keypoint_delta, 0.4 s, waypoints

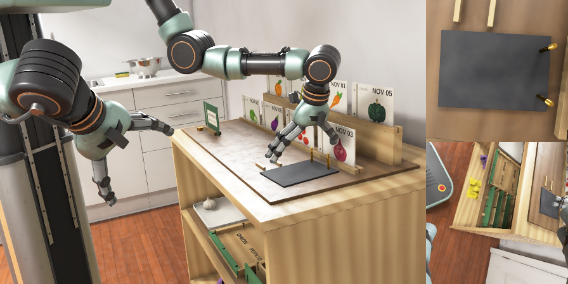R -148 202 619, 22 70 68, 62 -64 45, 126, tips 0 -75 146, 12 74 147, -12 74 147. L 194 317 930, -14 93 33, 92 0 40, 126, tips 0 93 133, 12 -93 134, -12 -93 134. Base. Camera 390, -3 28 96, 100 10 0

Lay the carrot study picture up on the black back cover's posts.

R500500500 L465467550527483505573536439t500496503i500505503m500505503 B500500500
